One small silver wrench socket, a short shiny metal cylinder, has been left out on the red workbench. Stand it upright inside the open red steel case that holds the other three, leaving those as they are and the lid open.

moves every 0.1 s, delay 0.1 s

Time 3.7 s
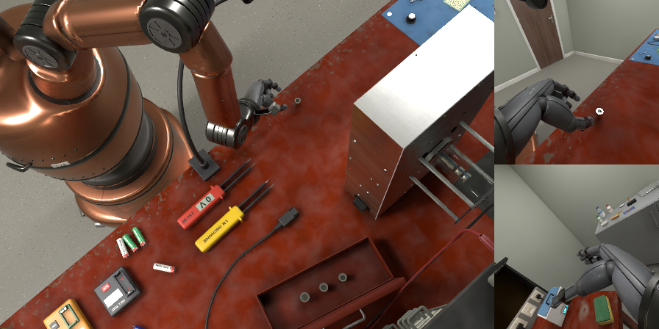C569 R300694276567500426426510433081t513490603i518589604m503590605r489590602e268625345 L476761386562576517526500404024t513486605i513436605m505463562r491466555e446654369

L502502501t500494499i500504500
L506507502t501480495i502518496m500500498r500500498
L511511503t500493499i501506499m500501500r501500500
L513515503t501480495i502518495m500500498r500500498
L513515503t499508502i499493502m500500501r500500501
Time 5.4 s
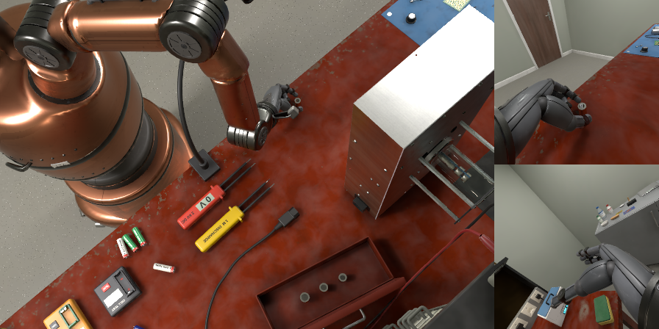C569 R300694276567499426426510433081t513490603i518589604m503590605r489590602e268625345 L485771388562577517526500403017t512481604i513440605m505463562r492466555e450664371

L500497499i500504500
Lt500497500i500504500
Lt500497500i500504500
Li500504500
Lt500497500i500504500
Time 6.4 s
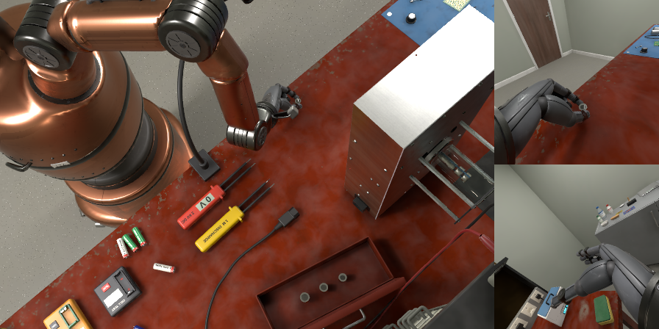C569 R300694276567499426426510433081t513490603i518589604m503590605r489590602e268625345 L485770388562577517526500403005t513474605i513449606m505463562r492466555e450664371

Lt500493499i501506499r500500497
L500494500i501506499m500500497
L500484498r500500498
L501473492500503500500m500500497r500500498
L503466485500507500500
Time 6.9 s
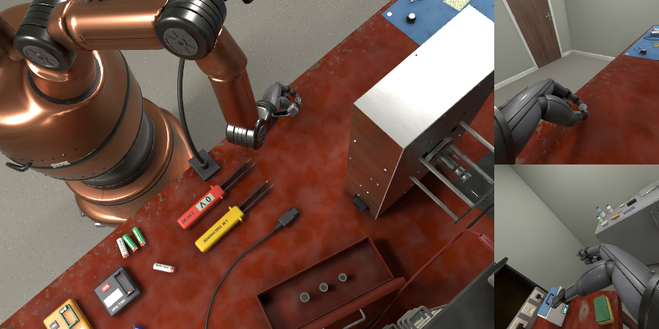C569 R300694276567500426426510433081t513490603i518589604m503590605r489590602e268625345 L485767388562577516526500403004t512473605i513450606m505463558r492466552e449661371

L504466474501511500500
L504470464501513500500t501494498r500499499
L504477457500515500500
L504483453500517500500e492490491
L503488453500518500500
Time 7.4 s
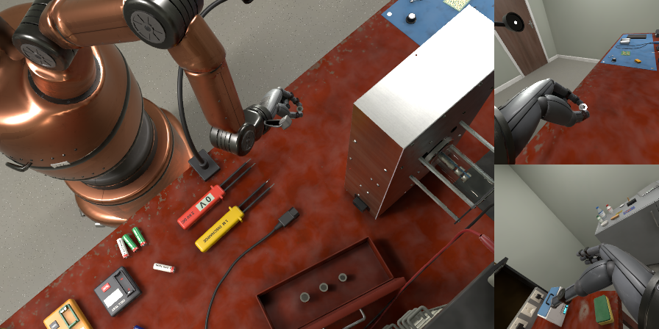C569 R300694276567499426426510433081t513490603i518589604m503590605r489590602e268625345 L487751371564577503505500400004t513473604i514450606m505463556r492465550e442647367

L504492454500518500500
L504494454500518500500
L505495456500518500500
L506496457500518500500
L507497458500518500500e499503494
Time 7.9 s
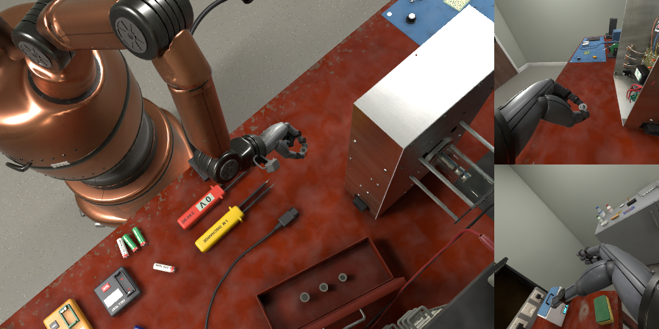C569 R300694276567500426426510433081t513490603i518589604m503590605r489590602e268625345 L489746345561577482471501404004t513473604i514450606m505463556r492465550e439646361

L509498458500518500500
L511499458499518500500
L514499457499518500500
L517499458500518500500
L519500457500518500500
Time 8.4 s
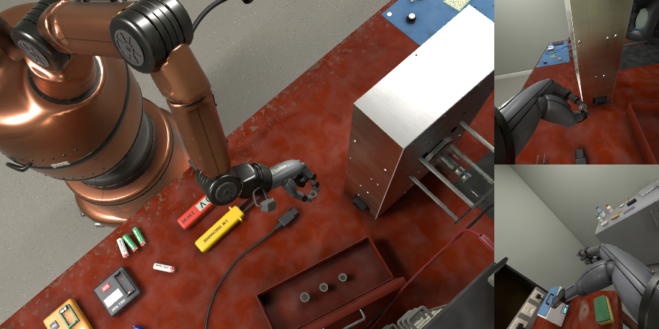C569 R300694276567500426426510433081t513490603i518589604m503590605r489590602e268625345 L494746320551577462440500420004t513473604i514450606m505463556r492465550e439649357

L523501457499518500500
L526503458499518500500
L529504459500517499500e508526494
L530505463500514499500
L531507468499512500500
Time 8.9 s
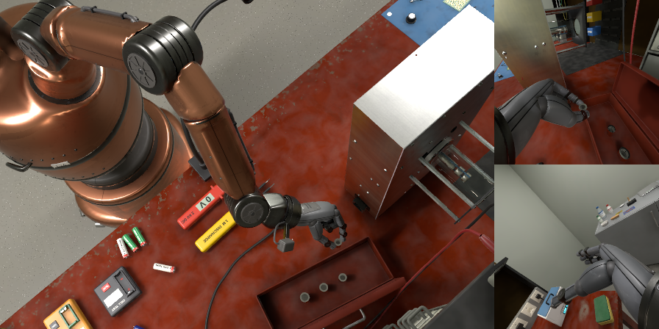C569 R300694276567500426426510433081t513490603i518589604m503590605r489590602e268625345 L506747295535577447417500445004t513473604i514450606m505463556r492465550e441658352

L525508476499508500500
L517508485
L509506492
L504503498
L501501500
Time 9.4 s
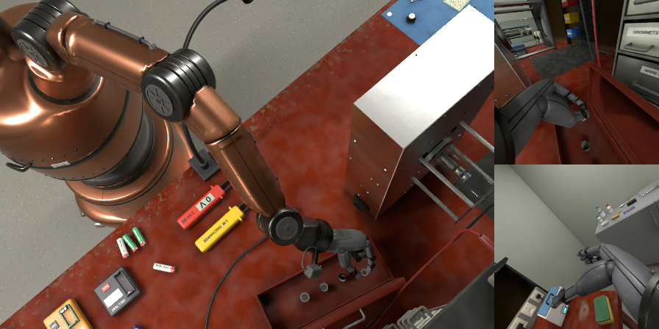C569 R300694276567500426426510433081t513490603i518589604m503590605r489590602e268625345 L518751283529577443411500455004t513473604i514450606m505463556r492465550e442672348

L500500501
hold
hold
hold
hold
L501505499
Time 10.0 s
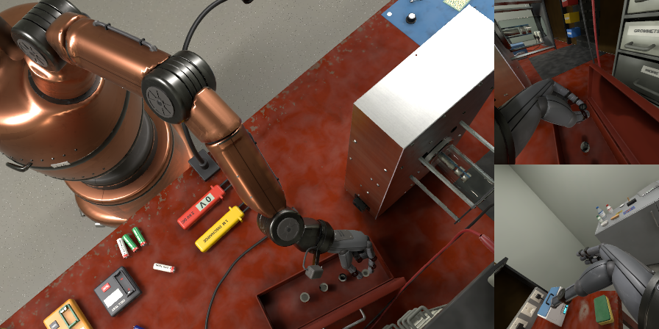C569 R300694276567500426426510433081t513490603i518589604m503590605r489590602e268625345 L518752283529577443411500455004t513473604i514450606m505463556r492465550e442673347

L503512497
L503517496500501500500t502494499
L502520497
L502521499
L501521499
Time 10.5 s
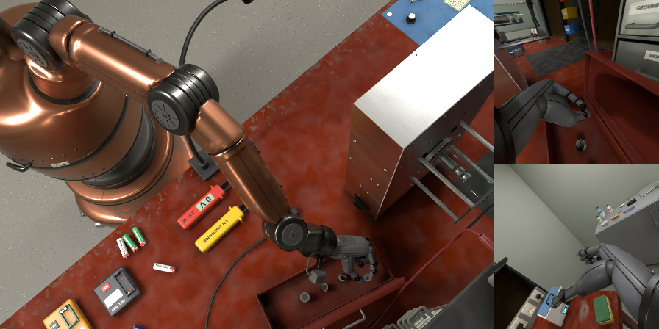C569 R300694276567500426426510433081t513490603i518589604m503590605r489590602e268625345 L519760281528577443410500456004t514473605i514450606m505463556r492465550e442680346

L500518499
L500514500
L500509500
L500506500
hold
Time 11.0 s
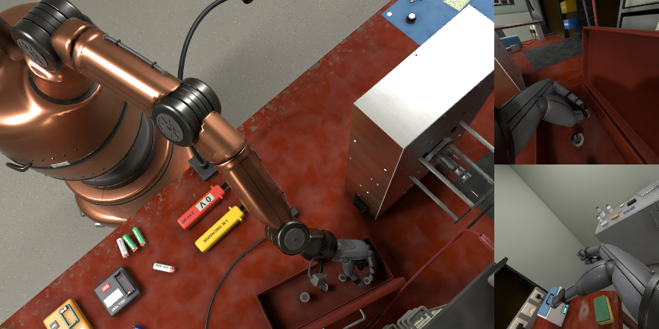C569 R300694276567500426426510433081t513490603i518589604m503590605r489590602e268625345 L519768281528577442410500456004t514473605i514450606m505463556r492465550e441689344

L500501500
hold
Lt499494498
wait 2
Lt499497499i500503499
Lt501500500i500501500
Lt500502500i500498500
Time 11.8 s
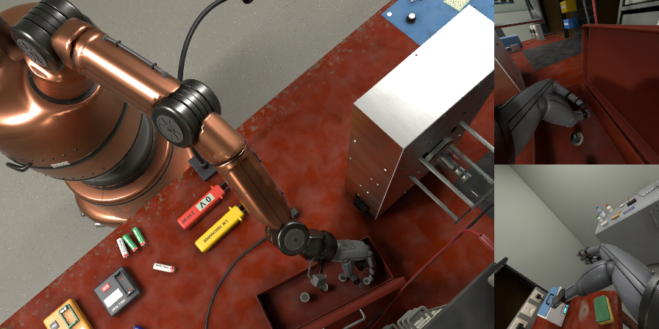C569 R300694276567499426426510433081t513490603i518589604m503590605r489590602e268625345 L519768281529577442410500456004t514473605i514450606m505463556r492465550e441690344

L500501500t500504500i500496500
Lt499508500i499491500m500500502r500500501
Lt499506500i499492500m500501503r500501503
Lt499503500i500495500m500501503r500501504
Lt499500500i500499500m500501503r500501504
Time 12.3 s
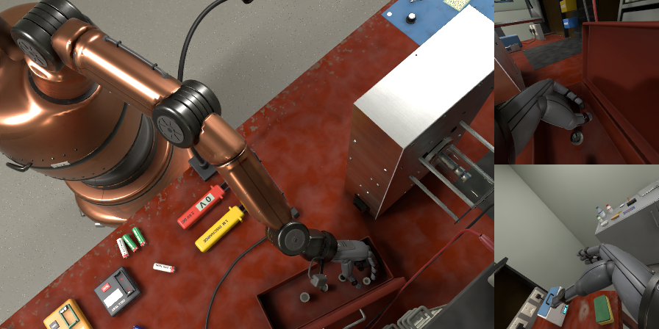C569 R300694276567500426426510433081t513490603i518589604m503590605r489590602e268625345 L519769281528577442410500456014t514480605i513442606m505463558r492465551e441691344

Lm500500502
Lm500500502
L500495501r500500501
L500488501m500499502
L500479501
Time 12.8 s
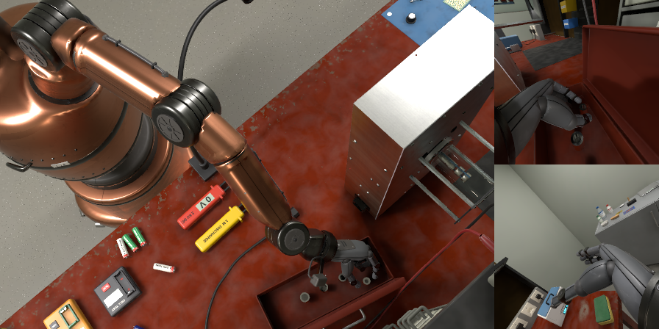C569 R300694276567500426426510433081t513490603i518589604m503590605r489590602e268625345 L519767281529577442410500456015t513480605i513441606m505464561r492466555e441690344

L499470501
L496463503
L493457507
L489456513
L482461521
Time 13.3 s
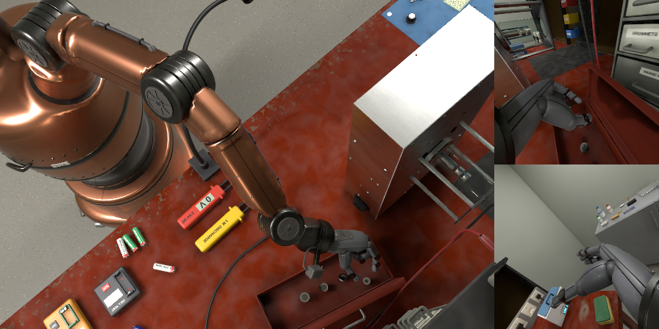C569 R300694276567499426426510433081t513490603i518589604m503590605r489590602e268625345 L517748283529577442410500456015t513480605i513441606m505463562r492466555e442672347

L479471525e496456522
L479479524e496465521
L482487521
L486492515
L491497510
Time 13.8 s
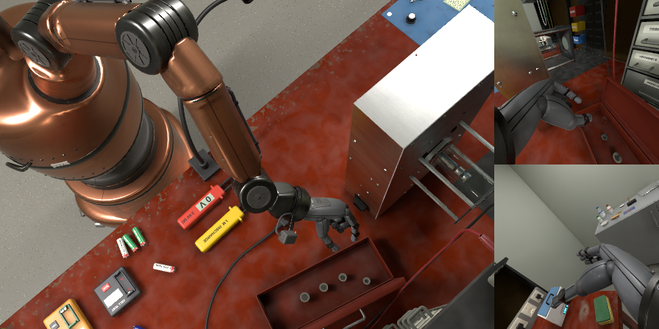C569 R300694276567499426426510433081t513490603i518589604m503590605r489590602e268625345 L507736296529577442410500456015t513480605i513441606m505463562r492466555e440650358

hold
L500499501
hold
hold
L500500500
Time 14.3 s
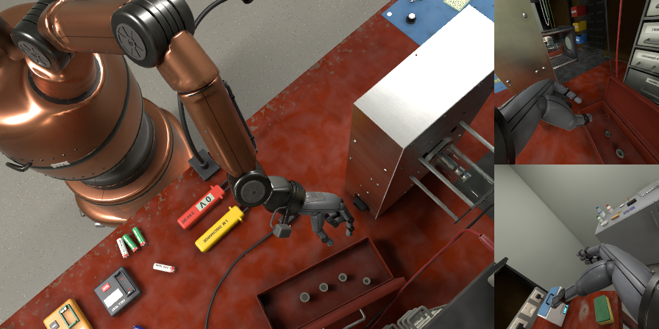C569 R300694276567500426426510433081t513490603i518589604m503590605r489590602e268625345 L506735298529577443410500456015t513480605i513441606m505463562r492466555e439647359

hold
hold
hold
hold
hold
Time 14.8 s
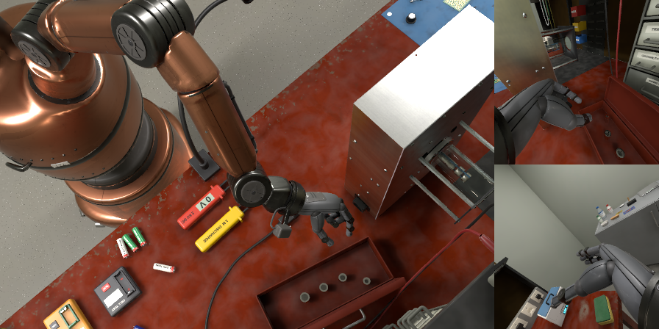C569 R300694276567499426426510433081t513490603i518589604m503590605r489590602e268625345 L506735297528577443410500456015t513480605i513441606m505463562r492466555e439648359

hold
hold
hold
hold
hold
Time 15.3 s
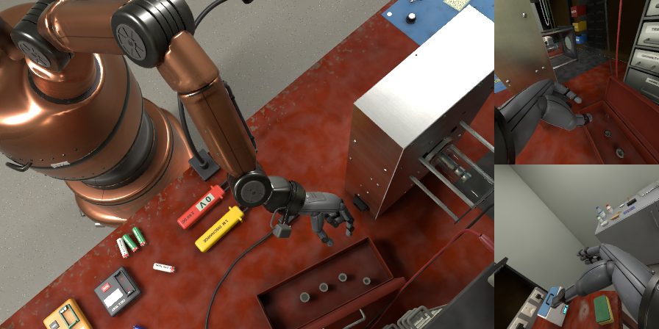C569 R300694276567499426426510433081t513490603i518589604m503590605r489590602e268625345 L506735297529577443410500456015t513480605i513441606m505463562r492466555e439648359

done
